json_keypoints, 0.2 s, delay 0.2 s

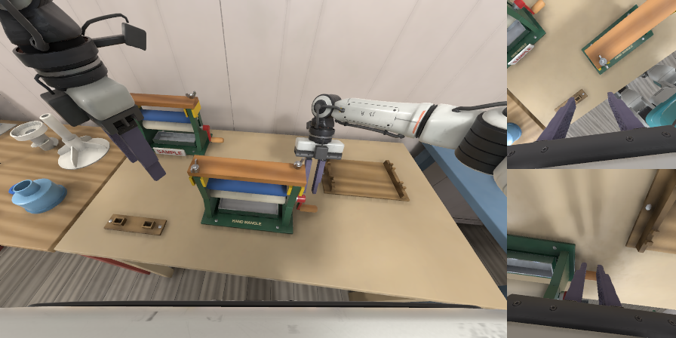R 452 -184 69, -43 4 -90, -11 -99 0, 22. L 370 220 289, 0 0 -100, -58 -82 0, 70. Base. Camera 146 0 547, 63 0 -77, 0 -100 0
{"right": {"points": [504.0, -189.3, 176.8, 454.3, -163.3, 68.6, 449.8, -205.1, 68.8]}, "left": {"points": [370.1, 219.8, 409.1, 344.1, 182.8, 289.2, 396.2, 256.5, 289.1]}, "base": [0.0, 0.0, 0.000]}

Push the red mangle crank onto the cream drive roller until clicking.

{"right": {"points": [508.6, -197.6, 239.0, 473.0, -152.6, 125.9, 464.2, -234.2, 126.0]}}
